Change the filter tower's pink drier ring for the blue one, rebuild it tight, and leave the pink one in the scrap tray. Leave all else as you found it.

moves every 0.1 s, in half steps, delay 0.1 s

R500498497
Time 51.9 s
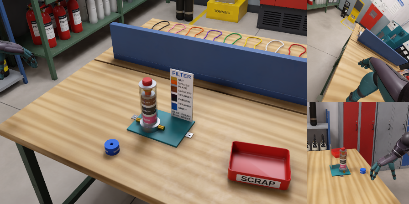C536 R368643509500600500568500573096t515488623i521606624m504606625r487607622l472604602e326552411

B503497500
B510490500
B521481500
B531471499
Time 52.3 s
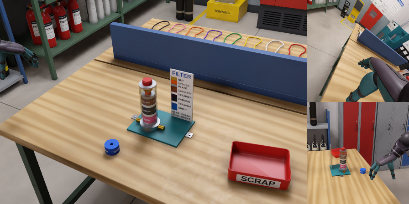C536 R372643509501600500568500573096t515488623i521606624m504606625r487607622l472604602e332551411

B539464499
B544459499
B546457500
B545457500
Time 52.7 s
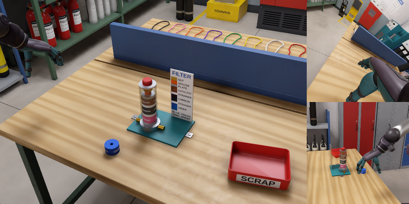C536 R398644511500600500568500573096t515488623i521606624m504606625r487607622l472604602e356551413

B542460500
B537465499
B529473499
B520482499
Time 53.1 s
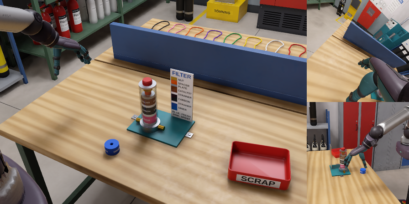C536 R421643512500600500568500573096t515488623i521606624m504606625r487607622l472604602e378552415

B509492500
hold
hold
hold
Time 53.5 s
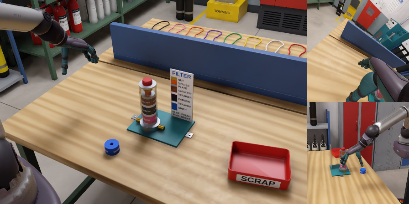C536 R423643512500600500568500573096t515488623i521606624m504606625r487607622l472604602e381552415

hold
hold
hold
hold
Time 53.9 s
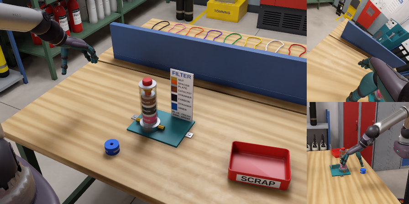C536 R423643512500600500568500573096t515488623i521606624m504606625r487607622l472604602e381552415

E500501
E497515
E492541
E487570
E484586
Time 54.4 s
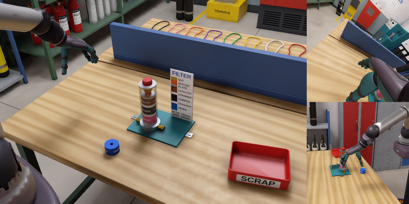C536 R423643512500600500568500573096t515488623i521606624m504606625r487607622l472604602e381552415

E486579
E490553
hold
hold
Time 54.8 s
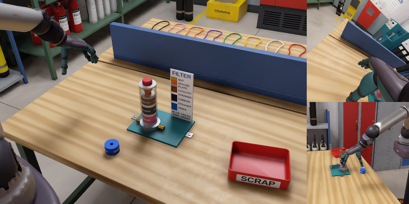C536 R423643512500600500568500573096t515488623i521606624m504606625r487607622l472604602e381552415

hold
hold
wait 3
Ri499500500m500491500r500498500
Ri497500500m500470494r500475500l501490505
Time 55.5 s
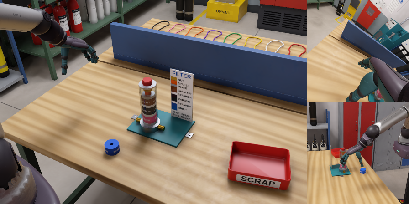C536 R423643512500600500568500573096t515488623i521606624m504604625r487606622l472604602e381552415

Ri495500500m501448474r501445484l504460505
Ri495500500m502450454r502442458l507438483
Rm502471458r502463446l506449456
Rr501488463l503477457
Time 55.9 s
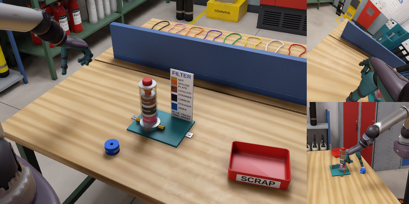C536 R423643512500600500568500573072t515488623i515605624m506545583r489541582l478541586e381552415

Rl500498474
Rm500500498r500501497l500500494
Rm500500499r501500499l501500498
Rl501500498
Rr500500499l500501498
hold
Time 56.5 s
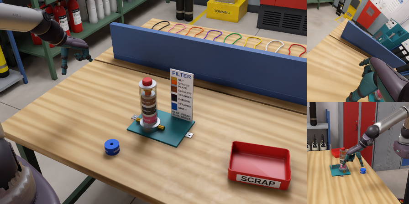C536 R423643512500600500568500573072t515488623i515605624m506544575r490540566l478539560e381552415

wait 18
R522494486500514500500t500503501i500497501
R546486473500530500500
R575474455500554500500i500498501
R596462443500576500500t500505501i500492501
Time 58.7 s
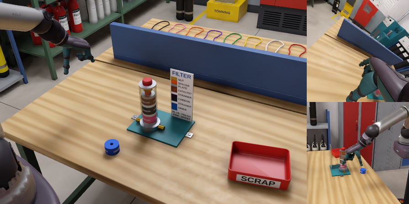C536 R428641509500600500577500564068t515490624i515603625m506544575r490540566l478539560e379552415

R608452436500596500500t500512501i500486501
R612446434500608500500t500512500i500487500
R611446436500616500500t500510500i500490500
R612450434500620500500t500509500i500489500
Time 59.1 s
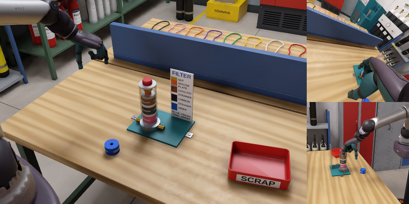C536 R445634499499600500599500516047t515503625i515587625m506544575r490540566l478539560e377556418

R613456435498622499500t500511500i500489500
R615462434498624499500t500510500i500496500
R619470432497622500500t500503500i500499500
R621478431499620502500t500509499i501486498m500500498r500500499l501500498
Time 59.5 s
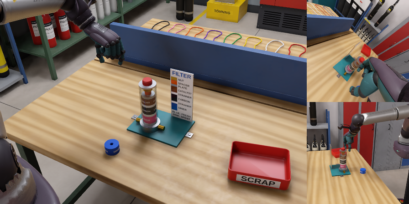C536 R462628489500600501588500453033t515514625i515579626m506544575r490540566l478539560e386564428

R623484429499612502500t500502500i500497500m500500499r500500501l501500499
R619490432500600500500t500503500i500497500r500500501
R600496441500578500500i499506501m500500501
R576500453500556500500e580528525
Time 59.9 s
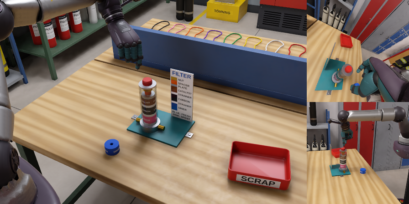C536 R480626479500600501550501413026t515518625i515574625m506544574r490540566l479539559e405570436

R548500470499532502500
R526500484499518502500
R512500494
hold
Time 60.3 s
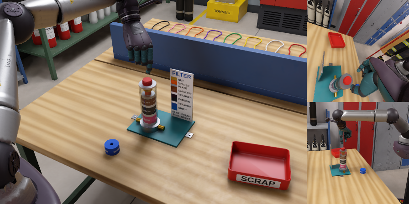C536 R486626475499600500536500407027t515518625i515576626m506544574r490540566l479539559e411572437

R502500497
hold
hold
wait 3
R500518503
